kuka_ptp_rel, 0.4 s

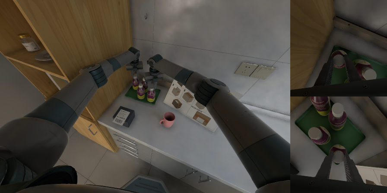R joints 78 -3 -79 53 68 -81 28, 758 96 142, 17 8 -98, 46 -89 0, 32. L joints 78 17 -76 41 62 -75 45, 884 267 142, 29 11 -95, 35 -94 0, 32. Torso joints 773. Base. Head 12 46. Camera 137 18 699, 68 14 -72, 21 -98 0

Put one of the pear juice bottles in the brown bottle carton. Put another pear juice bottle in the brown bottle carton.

R: PTP_REL {A1 2.10, A2 0.82, A3 1.38, A4 2.37, A5 1.02, A6 -2.51, A7 1.02}
R: GRIP(21.9)
L: PTP_REL {A1 2.30, A2 1.36, A3 0.73, A4 3.38, A5 0.24, A6 -3.49, A7 1.12}
L: GRIP(0.0)
